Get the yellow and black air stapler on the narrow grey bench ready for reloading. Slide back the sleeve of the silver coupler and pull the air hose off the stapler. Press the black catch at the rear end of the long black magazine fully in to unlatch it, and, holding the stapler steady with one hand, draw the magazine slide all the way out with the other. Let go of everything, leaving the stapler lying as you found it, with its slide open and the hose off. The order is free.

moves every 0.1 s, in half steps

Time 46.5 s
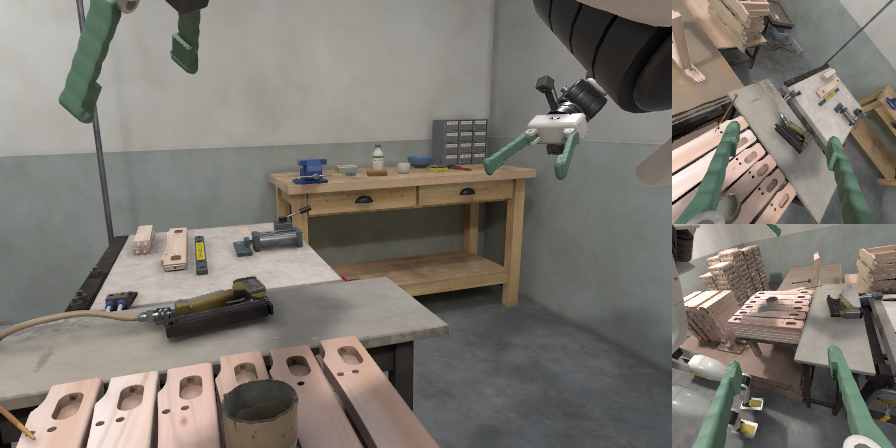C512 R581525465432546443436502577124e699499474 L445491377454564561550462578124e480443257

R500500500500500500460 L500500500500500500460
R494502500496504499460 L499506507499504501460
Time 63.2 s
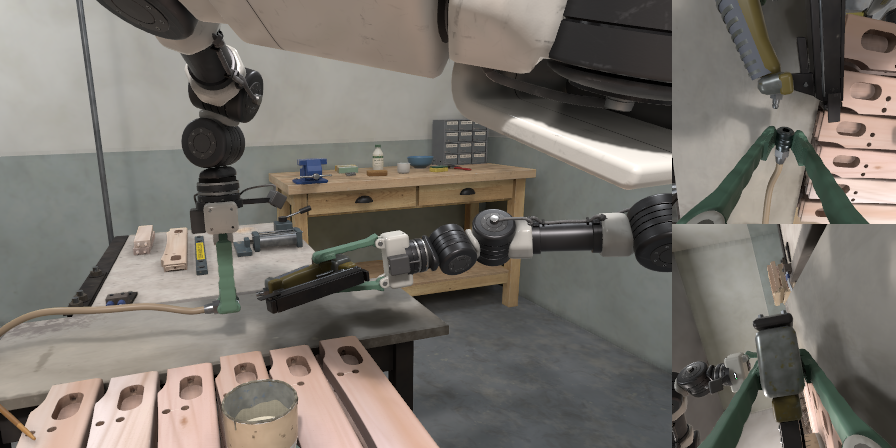C512 R487568454402510484511599498040e635550442 L452573427502600496526496404023e458465364

L462500512506500509500
L429504522511502514500
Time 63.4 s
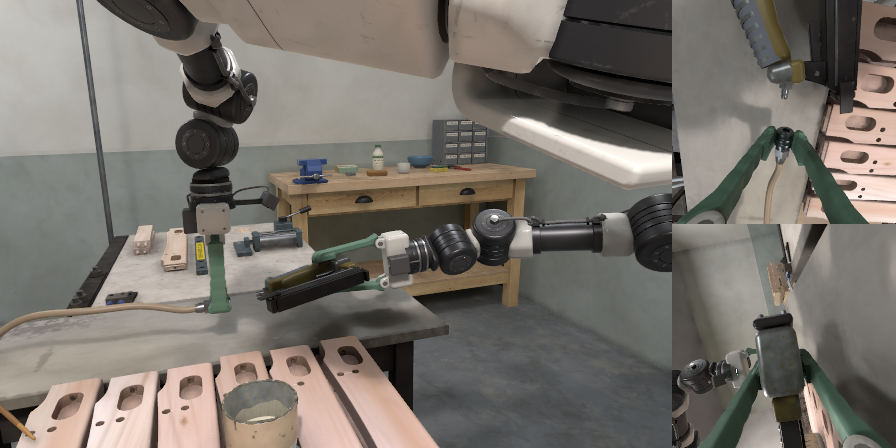C512 R487568454402510484511599498040e635550442 L446573429498600498526499404023e459465365

L402508532515502521500
L387510536518502524500
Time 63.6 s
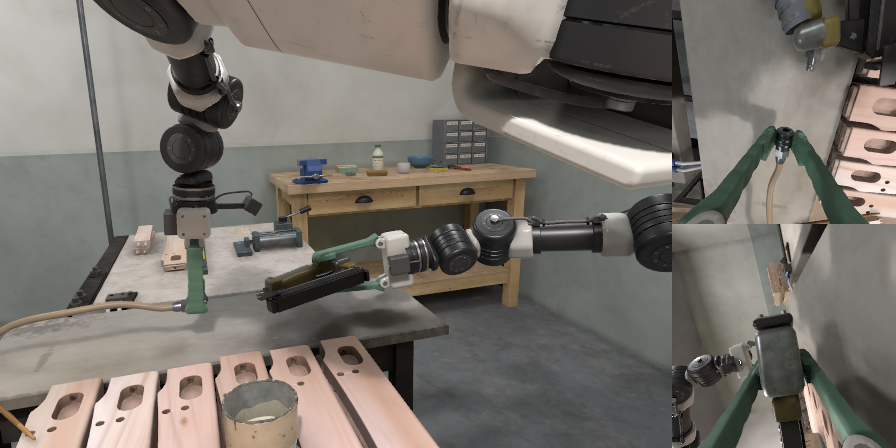C512 R487568454402510484511599498040e635550442 L435574433490599504525506403023e458466365

L380508537520502526500
L380508537521502527500
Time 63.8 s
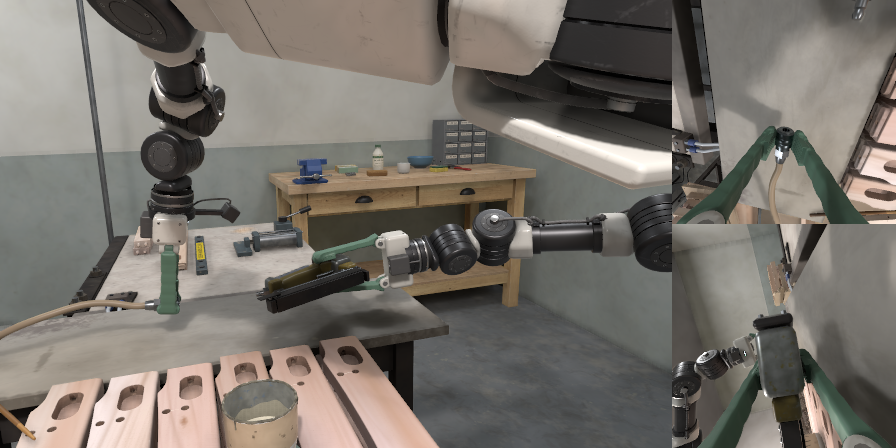C512 R487568454402510484511599498040e635550442 L422575437482598511524515404023e458467365

L389510536520502526500
L418522525514502520500e494536503
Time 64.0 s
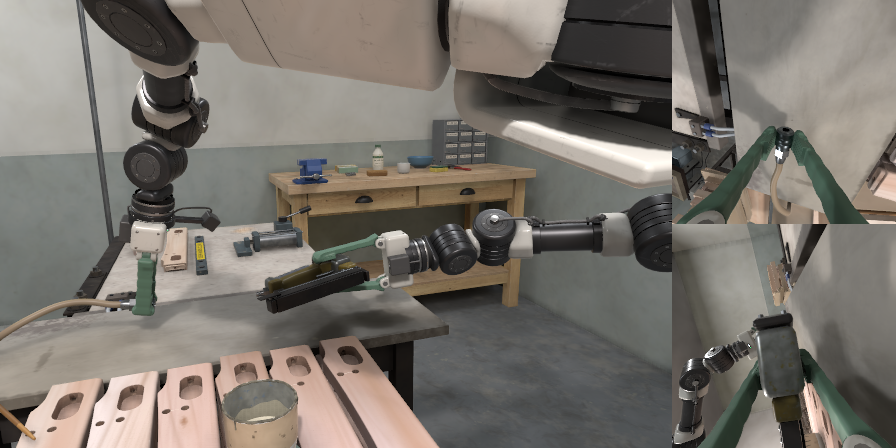C512 R487568454402510484511599498040e635550442 L410577441474595517522523405023e458470366

L448532515508500514500
L473538507506500509500
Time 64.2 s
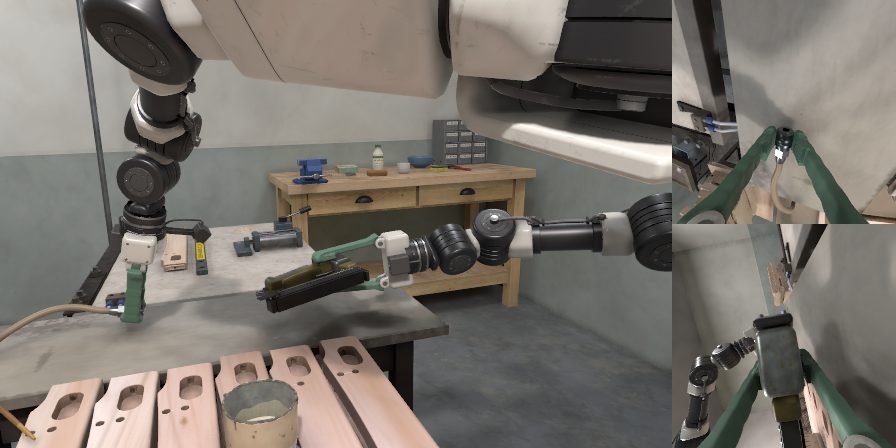C512 R487568454402510484511599498040e635550442 L406581442470594519521526406023e458474366

L491532503503500503517
L500518500501500501500
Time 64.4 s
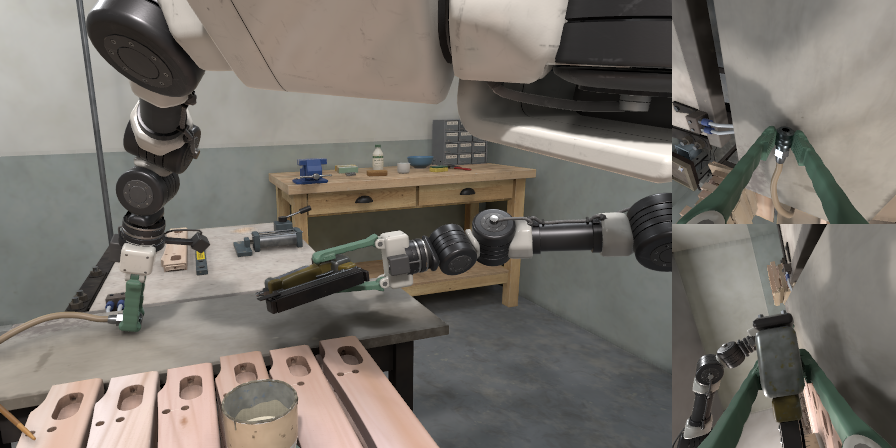C512 R487569454402510484511599498040e635550442 L405585442470593519521526406027e458477367

hold
L501500499
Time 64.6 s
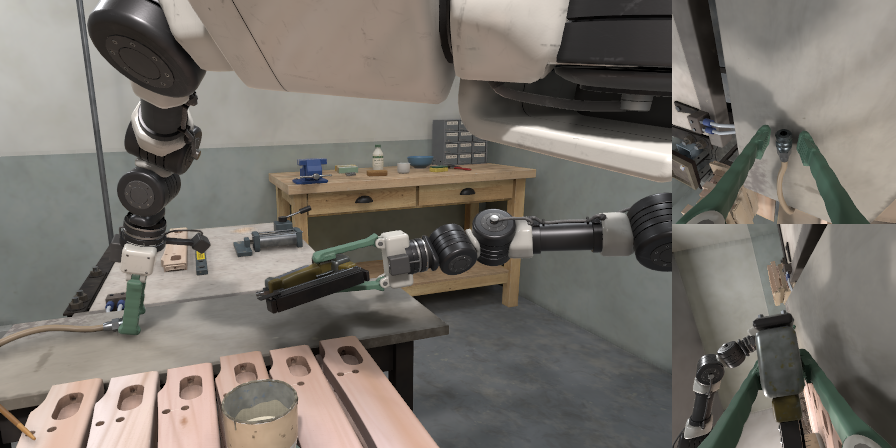C512 R487568454402510484511599498040e635550442 L405584443469593520520527406040e458477367

L503502494
L506488497
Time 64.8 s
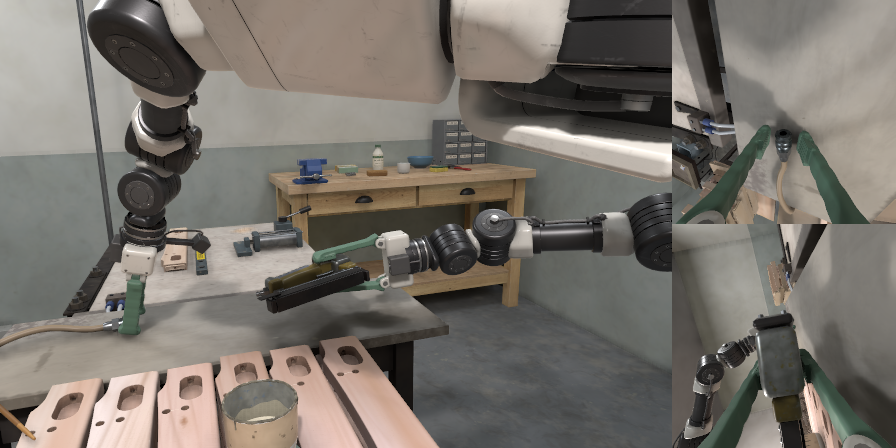C512 R487568454402510484511599498040e635550442 L406584442469593520520527406040e458477367

L511468497
L524436499501500496500
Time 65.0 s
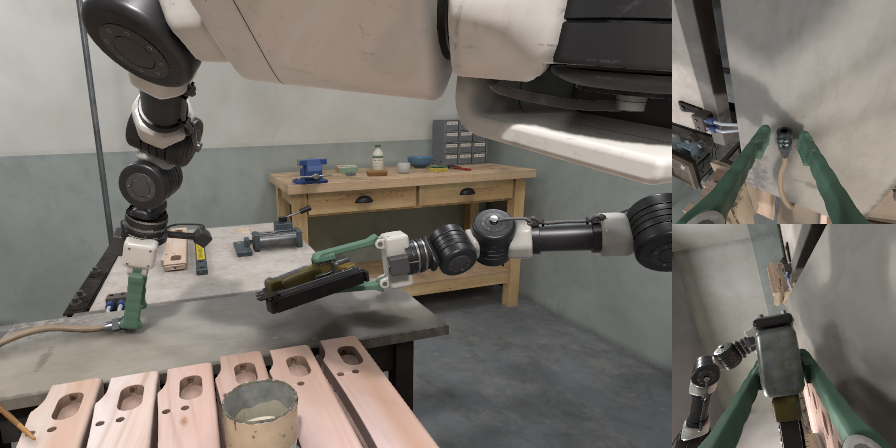C512 R487569454402510484511599498040e635550442 L407580442470593520520527406040e458475366

L541418499501496490510
L574422501506490475500
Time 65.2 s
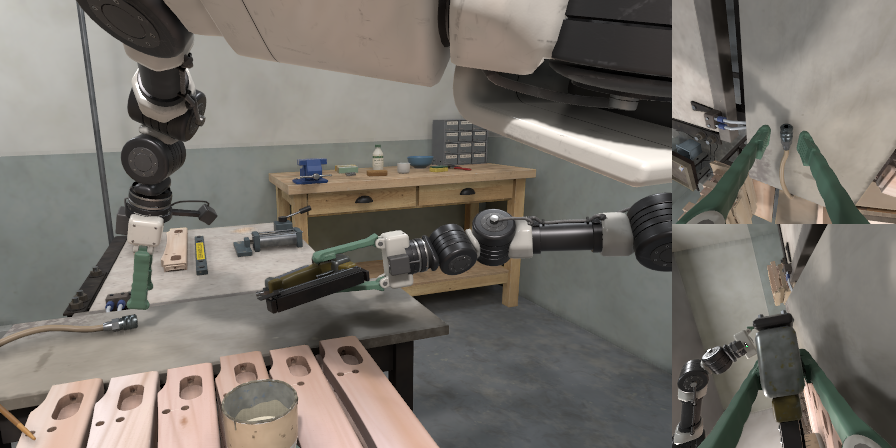C512 R487568454402510484511599498040e635550442 L412571443474594521524527407044e457469364

L605440504509484460500
L620454502513480451500
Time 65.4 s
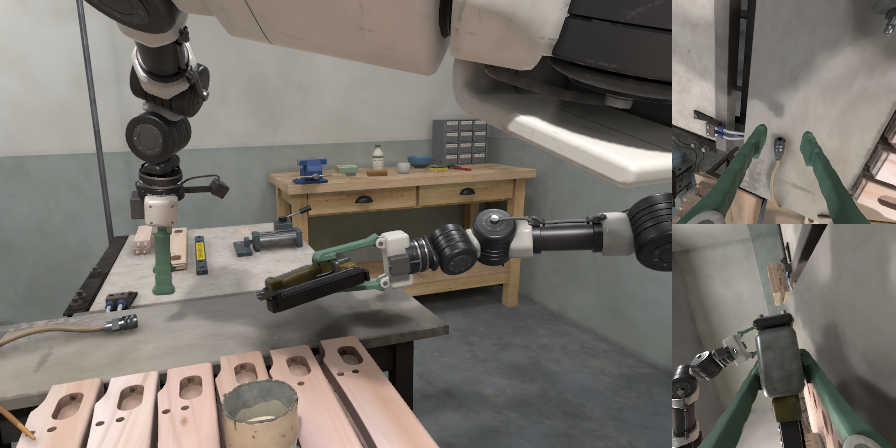C512 R487568454402510484511599498040e635550442 L425565443488596524534526410050e456464360

L629462505513478445500e476502448
L632466502513478442500e475518446
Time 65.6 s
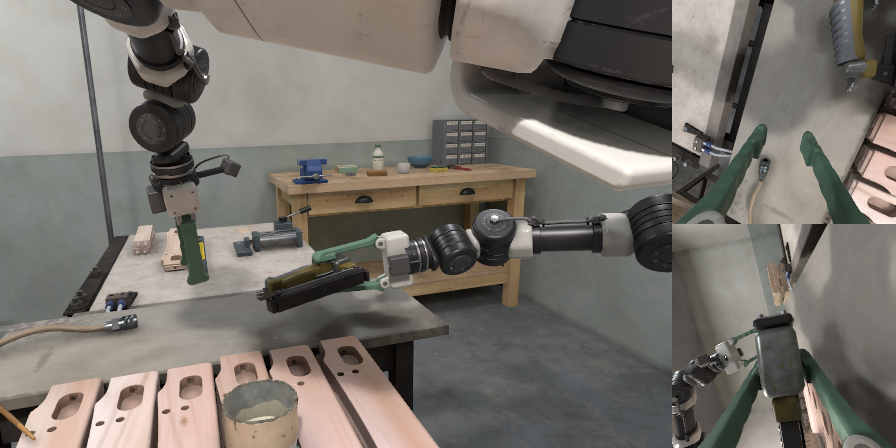C512 R487569454402510484511599498040e635550442 L438561444505596529547523415050e454464354

L633466504513478442500e475526443
L631464505515478441500e476534439
